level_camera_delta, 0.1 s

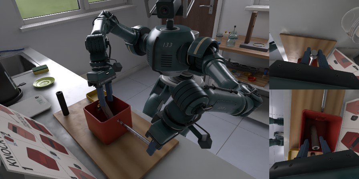R -132 387 550, 4 97 -23, -43 -19 -89, 37. L 30 420 348, -35 93 14, -72 -17 -67, 26. Base. Camera 512, -4 53 85, 100 7 0

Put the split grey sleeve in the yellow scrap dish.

R500504500500499501500 L500499500500500500488 B500500500
